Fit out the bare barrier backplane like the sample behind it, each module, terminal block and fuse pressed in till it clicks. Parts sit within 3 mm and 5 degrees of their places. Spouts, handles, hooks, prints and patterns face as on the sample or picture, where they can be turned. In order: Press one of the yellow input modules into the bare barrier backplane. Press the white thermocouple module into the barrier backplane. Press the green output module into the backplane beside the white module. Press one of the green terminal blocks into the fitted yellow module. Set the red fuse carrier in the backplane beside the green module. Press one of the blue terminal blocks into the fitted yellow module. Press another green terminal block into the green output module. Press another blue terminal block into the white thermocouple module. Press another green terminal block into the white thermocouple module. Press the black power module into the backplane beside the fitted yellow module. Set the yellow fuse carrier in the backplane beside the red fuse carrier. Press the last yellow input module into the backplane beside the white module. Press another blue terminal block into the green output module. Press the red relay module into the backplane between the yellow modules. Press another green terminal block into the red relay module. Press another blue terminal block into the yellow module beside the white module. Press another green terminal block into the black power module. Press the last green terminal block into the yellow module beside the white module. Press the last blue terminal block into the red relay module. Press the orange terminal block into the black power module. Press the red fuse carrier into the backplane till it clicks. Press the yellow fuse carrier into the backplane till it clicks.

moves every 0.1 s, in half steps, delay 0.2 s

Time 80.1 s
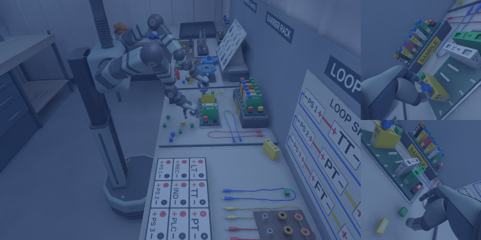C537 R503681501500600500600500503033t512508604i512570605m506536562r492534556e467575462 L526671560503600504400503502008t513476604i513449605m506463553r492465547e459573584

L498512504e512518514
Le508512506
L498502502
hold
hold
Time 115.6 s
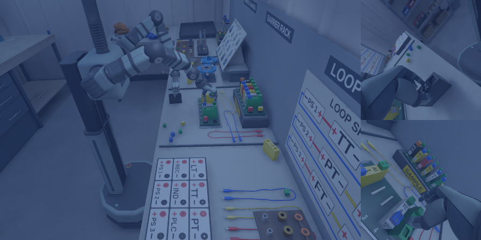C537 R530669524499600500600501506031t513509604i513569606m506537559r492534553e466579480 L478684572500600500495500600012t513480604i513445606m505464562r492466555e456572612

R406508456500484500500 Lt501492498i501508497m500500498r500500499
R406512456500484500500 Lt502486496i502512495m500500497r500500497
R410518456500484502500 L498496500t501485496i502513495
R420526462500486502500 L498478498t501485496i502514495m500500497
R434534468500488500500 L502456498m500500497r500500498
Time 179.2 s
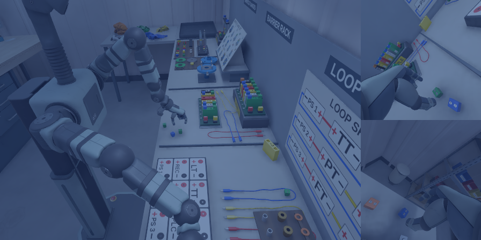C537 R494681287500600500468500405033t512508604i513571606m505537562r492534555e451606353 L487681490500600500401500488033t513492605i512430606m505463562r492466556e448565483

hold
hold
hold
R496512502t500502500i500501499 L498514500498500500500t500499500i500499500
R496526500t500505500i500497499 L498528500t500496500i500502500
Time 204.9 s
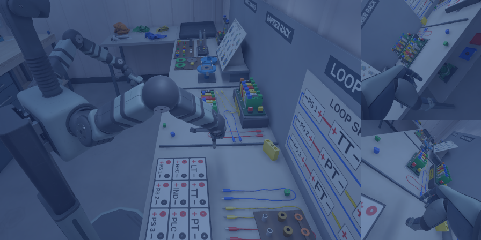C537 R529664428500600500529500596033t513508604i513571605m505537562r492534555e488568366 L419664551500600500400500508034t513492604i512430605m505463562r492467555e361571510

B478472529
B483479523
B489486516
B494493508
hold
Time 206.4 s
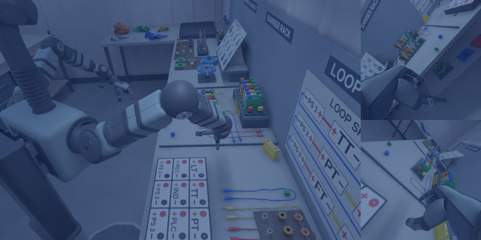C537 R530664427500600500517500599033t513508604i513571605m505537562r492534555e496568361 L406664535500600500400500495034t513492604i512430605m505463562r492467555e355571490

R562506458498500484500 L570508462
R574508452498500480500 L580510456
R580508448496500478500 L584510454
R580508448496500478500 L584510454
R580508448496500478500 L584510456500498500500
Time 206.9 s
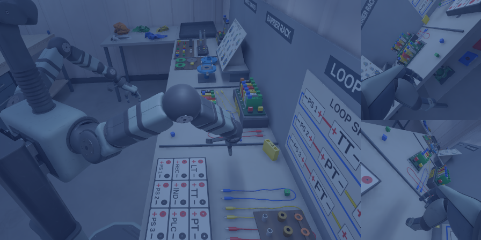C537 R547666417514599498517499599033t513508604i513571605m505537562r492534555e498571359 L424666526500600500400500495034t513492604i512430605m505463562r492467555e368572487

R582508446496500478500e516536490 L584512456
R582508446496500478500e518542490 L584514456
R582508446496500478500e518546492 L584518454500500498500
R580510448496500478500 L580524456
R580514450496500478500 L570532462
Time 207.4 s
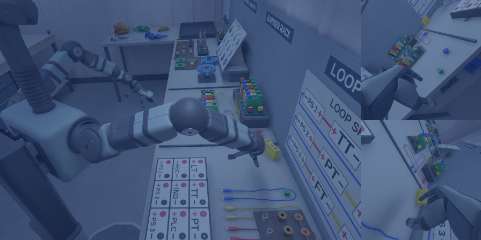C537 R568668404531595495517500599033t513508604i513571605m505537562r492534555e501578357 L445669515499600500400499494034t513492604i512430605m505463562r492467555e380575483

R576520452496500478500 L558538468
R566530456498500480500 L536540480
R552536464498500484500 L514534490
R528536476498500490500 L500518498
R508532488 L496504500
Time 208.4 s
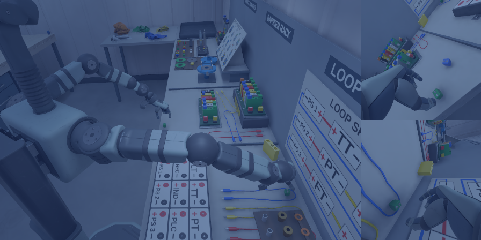C537 R595681388552585491517500599033t513508604i513571605m505537562r492534555e507605357 L464681506500600500400500494034t513492604i512430605m505463562r492467555e392588479

hold
hold
R492494498 L496498502
L494498502
R492494500
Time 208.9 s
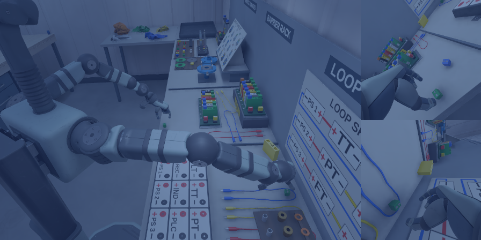C537 R595681388552585491517500599033t513508604i513571605m505537562r492534555e507604357 L464681506500600500400500494034t513492604i512430605m505463562r492467555e392588479

R492496500
hold
hold
R496500498t500502500i500499500 L496512500502498500500t500497500i500503500
R494506498t500506500i500494500 L494526502502496500500t500495500i500505500
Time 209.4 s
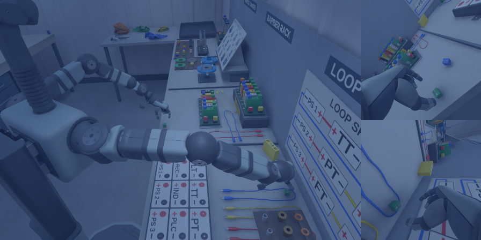C537 R594681388552585491517500599033t513508604i513571605m505537562r492534555e507604357 L463681507500600500400500494034t513492604i512430605m505463562r492467555e392588479

R494510498t500502500i500498500 L494532502t500495500i500505500
R494512498t500504500i500496500 L496532502500498498500t500495500i500505500
R494514498t500499500i500501500 L498532500t500496500i500505500
R494514498 L498530498t500496500i500505500
R494514498i500501500 L498524498t500496500i500505500
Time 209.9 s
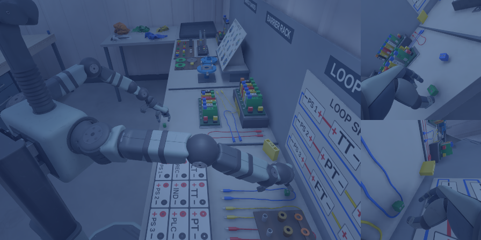C537 R594685388552585491517500599027t513512604i513567605m505537562r492534555e507607358 L463689507500600500400500492024t513486604i512436605m505463562r492467555e393594480

R494512498 L496518498t500496500i500505500
R494508500 Lt500496500i500505500
R494506500 Lt500496500i500505500
R494508500 L498498500t499496500i500505500
R494514500 Lt500496500i501505500
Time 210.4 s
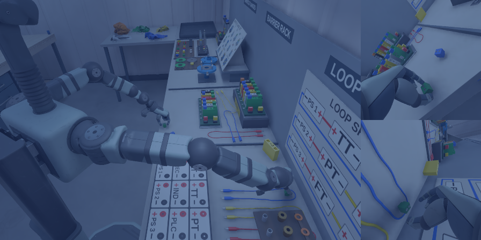C537 R594688387552585491517500599029t513511604i513568605m505537562r492534555e507610359 L463693507500600500400500492016t513481605i513443605m506463562r492467555e394597481

R494516500 Lt500495500i501505500
R494514500 Lt500495500i500505500
R494506500 Lt500497499i500504499
L496498498t501492498i501508497m500500499r500499499
Lt501486496i502513495m500500497r500500497
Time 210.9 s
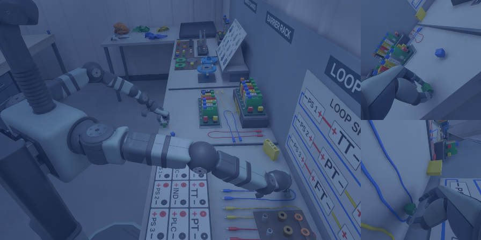C537 R594693387552585491517500599029t513511604i513568605m505537562r492534555e507615360 L463693507500600500400500492009t513477605i513448606m506463562r492467555e394597481

L496494500t501485496i502513495
L496478500t501484495i502514495m500500497r500500498
L496458500500498500500m500500497r500500498
R494496498 L492436502500496500500r500500498
L484420504500494500500t502486496m500500497r500500498
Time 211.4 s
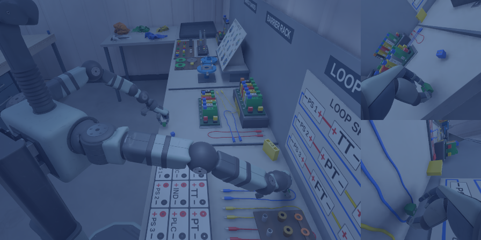C537 R594693388552585491517500599029t513511604i513568605m505537562r492534555e507616360 L463689507500600500400500491008t512476604i513449605m506463558r492466552e393594480

L468414510500488500500
L454418516500480500500m500500498r500500498
L442432522500472500500m500500498
L432448526500468502500
L428464530500466502500m500499498r500499499
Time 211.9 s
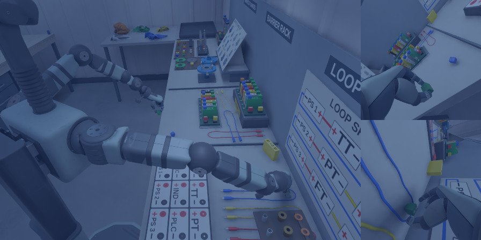C537 R594693387552585491517500599029t513511604i513568605m505537562r492534555e507616360 L454669511501600501403501477008t513476604i513449605m506463555r492466549e386573478

L430476530500466500500
L430482528500466500500
L430484528500466500500r500499499
L440486524500470500500
L450488520500476500500
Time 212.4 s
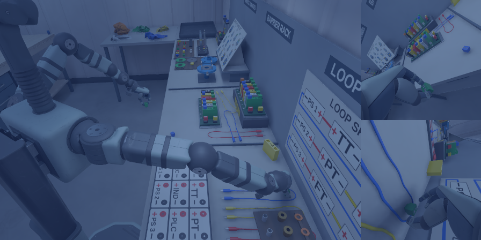C537 R594693387552585491517500599029t513511604i513568605m505537562r492534555e507616360 L436662518500600500415500447008t513476604i513449605m506462553r492465548e376563476

L462492514500482500500
L472494510500488500500
hold
L494498500
hold
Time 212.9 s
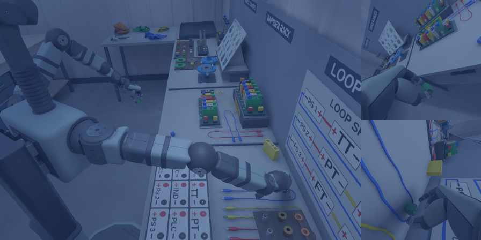C537 R594693387552585491517500599029t513511604i513568605m505537562r492534555e507616360 L427660522500600500424500435008t513476604i513449605m506462553r492464547e372560476

hold
R492500494t500504500i500497500
R488502488t500505500i500495500
R488500490t500505500
Rt500504500i500495500
R496496498t500504500i500496500
Rt500504500i500496500
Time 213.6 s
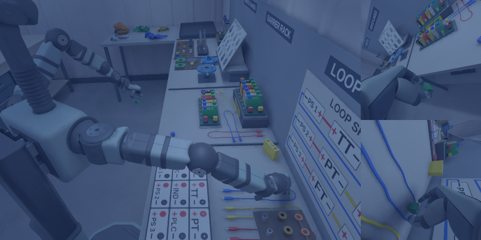C537 R593694386552585491517500599022t513515604i513563605m505537562r492534555e507615359 L427660522500600500424500436008t513476604i513449605m506462553r492464547e372559475

Rt500504500i500496500
Rt500504500i500496500
Rt500504500i500496500
Rt500504500i500496500 L496498500
Rt500504500i500496500
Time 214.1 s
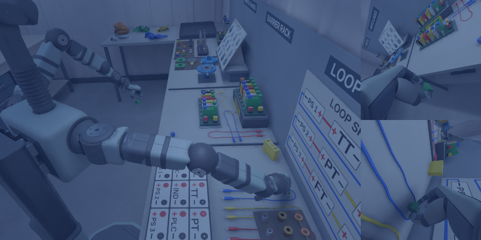C537 R593694386552585491517500599013t513521604i513557605m505537562r492534555e507615359 L427660522500600500424500436008t513476604i513449605m506462553r492464547e372559475

Rt500504500i500496500
Rt500499500i500499500
Rt500505499i500495499
Rt501510497i502490497m500500497r500500498
R496492500t501514495i502487495
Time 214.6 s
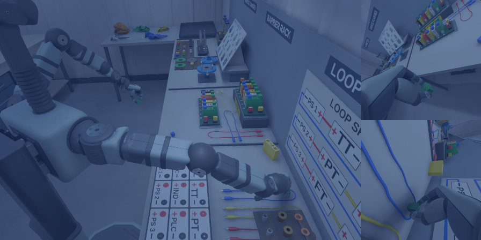C537 R593694386552585491517500599009t513523605i513554606m505537562r492534555e507615359 L427660522500600500424500436008t513476604i513449605m506462553r492464547e372559476

R496474500t501513496r500500497
R494454502t501514496i502487496m500500497
R488442506502502500500r500500498
R482438510502502502500m500500497r500500498e498434498
R480434514500502502500m500500497r500500498e496430506
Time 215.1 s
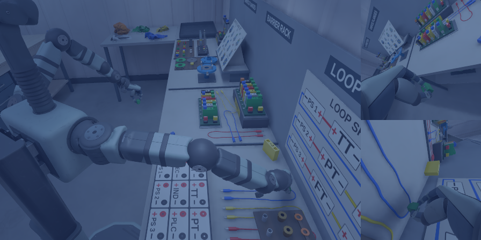C537 R593686386552585491518500598007t513525604i514553605m506537557r492534552e507607357 L427660522500600500424500436008t513476604i513449605m506462553r492464547e372559476

R470430528500506504500e494418518
R456428542502510508500i501486495m500500498r500500498e484408520 Lt500486496r500499499
R442434554502514510500
R432450562502516512500
R426468568504516512500m500501499r500501499
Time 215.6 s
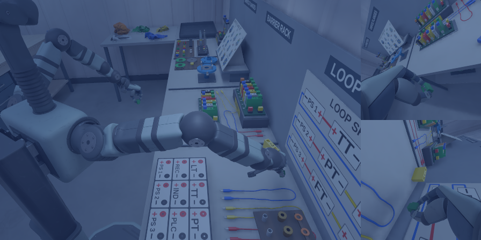C537 R585671394548587489523499597007t513525604i513553605m506537554r492534549e505589359 L427660522500600500424500436008t512476604i513449605m506462553r492464547e372560476

R424482572504516512500
R424488574504516514500
R424490574506516514500m500500499r500501499e484468534
R422490574506516514500e484474534
R422490574506516512500e484476540
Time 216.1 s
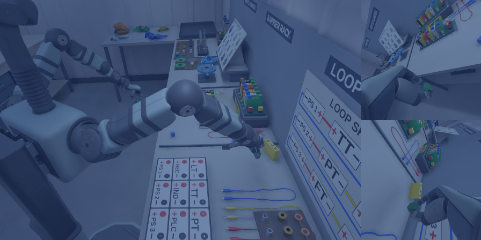C537 R564665415534593486539500592007t513525604i513553605m506538553r492535548e498569369 L427660522500600500424500436008t512476604i513449605m506462553r492464546e372559475

R422490574506516512500e484478546
R422490574506516512500e484482548
R422492574508516512500
R424492574508518512500
R424490572508518512500 Lt502486496
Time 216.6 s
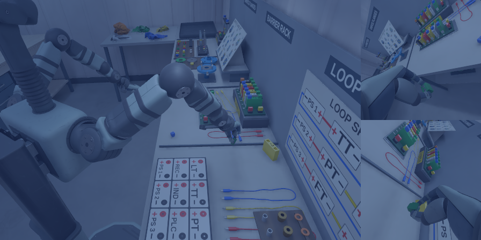C537 R543663435521597487553499585007t513525604i513553605m506538552r492536547e493563380 L427660522500600500424500436008t512476604i513449605m506462553r492464546e372559475

R422490574508516512500
R422490574508516510500
R422492572508516510500
R422492572510516510500
R424490572510518510500
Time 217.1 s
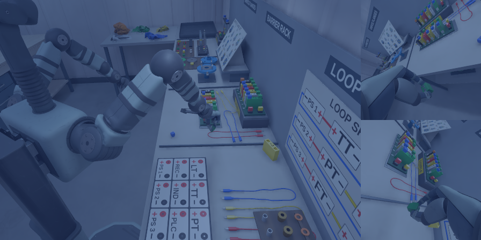C537 R523661455510599492565500576007t513525604i513553605m506538552r492536547e485560396 L427660522500600500424500436008t512476604i513449605m506462553r492464546e372559475

R430492566510516510500
R436492558510514508500
R450494544508510506500
R466494530504508504500
R482496516
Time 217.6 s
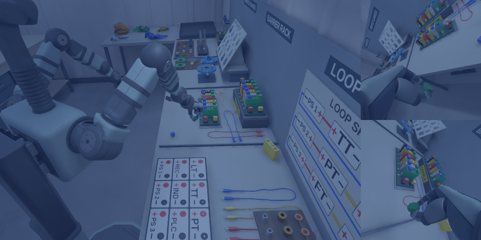C537 R505660472501600499575499566007t513525604i513553605m506538552r492536547e477560408 L427660522500600500424500436008t512476604i513449605m506462553r492464546e372559475

R492498504
R498500498502500500500
hold
hold
hold
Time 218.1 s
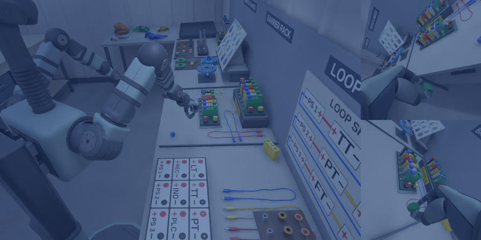C537 R503659475500600501576499565007t513525604i513553605m506538552r492536547e476560410 L427660522500600500424500436008t512476604i513449605m506462553r492464546e372559475

hold
R500498498
R504500496
hold
hold
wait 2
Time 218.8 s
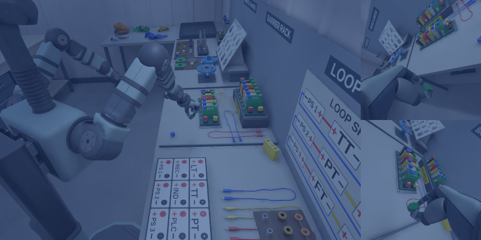C537 R504660474500600501576499565007t513525604i513553605m506538552r492536547e476560410 L427660522500600500424500436008t512476604i513449605m506462553r492464546e372559475

B502503497
B506508493
B512514487
B517520481
B522525476
B526530471
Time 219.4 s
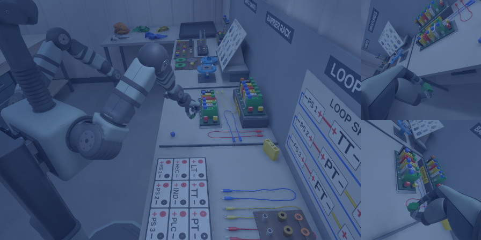C537 R505660475500600501578499562007t513525604i513553605m506538552r492536547e475561413 L429660525500600500422501438008t512476604i513449605m506462553r492464546e373560482

B531535466
B534540462
B538543458
B541546454
B544549452
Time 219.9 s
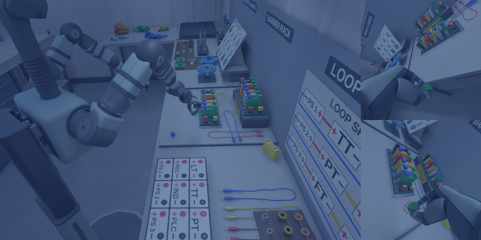C537 R508660483500600501585499552007t513525604i513553605m506538552r492536547e471560425 L439660542500600500415500448008t512476604i513449605m506462553r492464546e379559507

B546551450
Lt503485496 B547552449
B548553448
B548554448
B548553447
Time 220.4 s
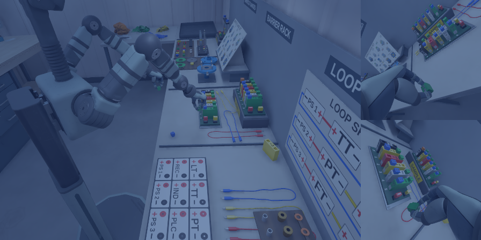C537 R515660493500600500593499536007t513525604i513553605m506538552r492536547e468560444 L459660564500600500407500464008t513476604i513449605m506462553r492464546e393559541

B547552448
B546551450
B543549452
B541546455
B538543458
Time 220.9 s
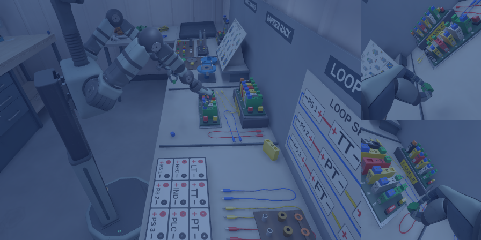C537 R525660502501600500599499517007t513525604i513553605m506538552r492536547e469560462 L483660582500600500401500483008t514476605i513449605m506462553r492464546e414559572

B534539462
Lt500486496 B529534467
R498498496 B525529472
B521525476
B516519482
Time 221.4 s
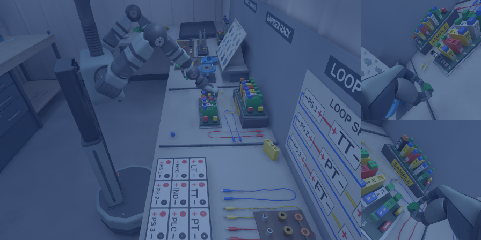C537 R533660508501600500600499503007t513525604i513553605m506538552r492536547e471560475 L503660593500600500400500497008t513476605i513449605m506462553r492464546e432559591

B511513487
B506507493
hold
hold
hold
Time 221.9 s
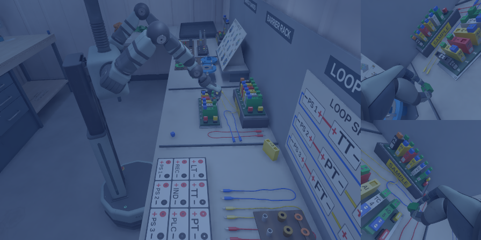C537 R536660509501600500600499498007t513525604i513553605m506538552r492536547e473560479 L510660596500600500400500503008t513476604i513449605m506462553r492464546e438559597

hold
hold
hold
hold
hold
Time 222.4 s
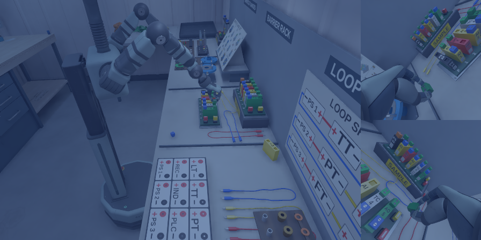C537 R536660508501600500600499498007t513525604i513553605m506538552r492536547e473560479 L510660595500600500400500503008t513476604i513449605m506462553r492464546e438559597

hold
hold
L514502486
L532508472
L552512456498500500500
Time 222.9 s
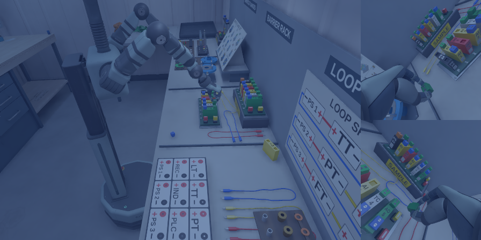C537 R536660508501600500600499498007t513525604i513553605m506538552r492536547e473560479 L510660595500600500400500503008t513476604i513449605m506462553r492464546e438559597

L566514446498500498500
L572516438498500498500
L574516436496500498500
L568518440
L558522448498498498500
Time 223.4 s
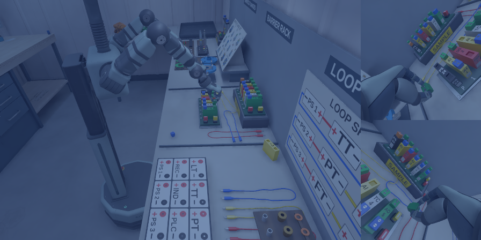C537 R536660508501600500600499498007t513525604i513553605m506538552r492536547e473560479 L527664582501600498400501503008t513476604i513449605m506462553r492464546e449571587

L540526466
L522524482
L506514494
hold
L496498502
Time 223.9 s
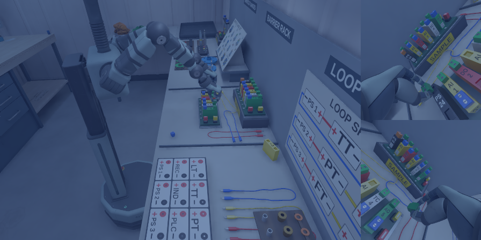C537 R536660508501600500600499498007t513525604i513553605m506538552r492536547e473560479 L539670572501600497400501502008t513476604i513449605m506462553r492464546e455582582

hold
hold
L498500502502502498500
L500504502502502496500
L498504502502502496500
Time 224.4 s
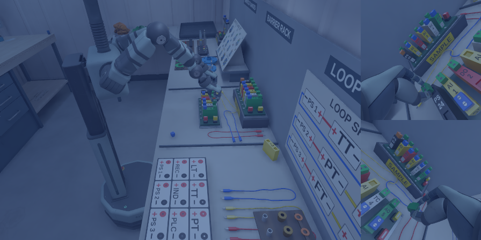C537 R536660508501600500600499498007t513525604i513553605m506538552r492536547e473560479 L540671572502600498400502502008t513476604i513449605m506462553r492464546e455583581

L496504502
L496508500
L496512500
hold
hold
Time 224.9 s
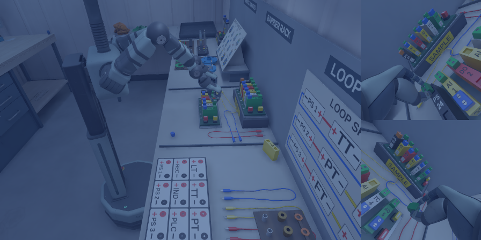C537 R536660508501600500600499498007t513525604i513553605m506538552r492536547e473560479 L540673572504600499400504503008t513476604i513449605m506462553r492464546e455584581

hold
hold
L496506500t501482494i503518493r500500501
L496514500502500500500t503470487i506528486m500501501
L494520500502500502500t505464481i508534479
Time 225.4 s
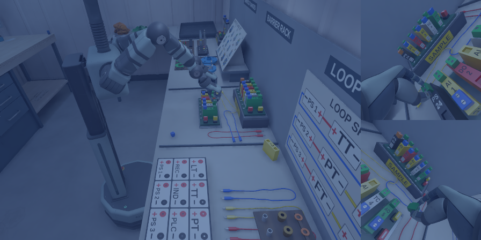C537 R536660508501600500600499498007t513525604i513553605m506538552r492536547e473560479 L540674572504600499400504503008t513476604i513449605m506462553r492464547e456585581

L490526500t505464481
L490532502500500504500t505464481i508535478m500500499
L488538502
L488538500
hold
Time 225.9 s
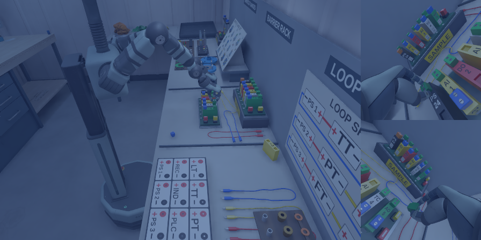C537 R535659508501600500600499498007t513525604i513553605m506538552r492536547e473560479 L540675572504600500400504503006t513475604i513449605m506463553r492464547e456586581

L492524502
L496512502
L498504500500500502500
L498498500500500498500
L498496500
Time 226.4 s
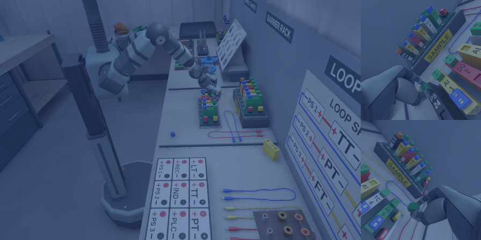C537 R536660508501600500600499498007t513525604i513553605m506538552r492536547e473561479 L540675572503600500400503503006t513475604i513449605m506462553r492464547e456587581

hold
hold
Re506508492 Lt504469486i506530484r500500499
Re514516476 Lt503474489i505526487
Re520524464 Lt502477492i504523490
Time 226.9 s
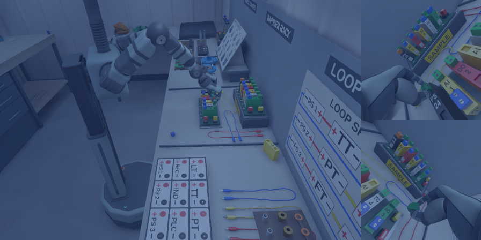C537 R536660509501600500600499498007t513525604i513553605m506538552r492536547e473561478 L540675572504600500400504503007t513475604i513449605m506463552r492464547e456585581

Re520528462 Lt502479493i504521491
R498500504498500500500e518528478 Lt501487497i502512496
R498502514492500500500e514518514 L498500500t500497499i500502499
R496502522490500500500 Lt500499499i500499500
R496500518 Lt500499499i500499500
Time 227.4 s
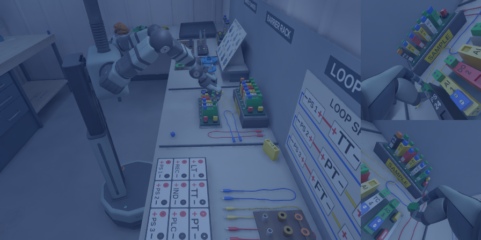C537 R536660509501600498600499498007t513525604i513553605m506538552r492536547e477566472 L540674572504600500400504503009t512477605i513449605m506463552r492464546e456585581

Lt500499500i500499500
Lt501500500i500499500
L496494500t500503500i500496500
L496476502500502500500t500506500i500492500m500500502r500501504
L492464504500504500500t500508500i500490500m500502506
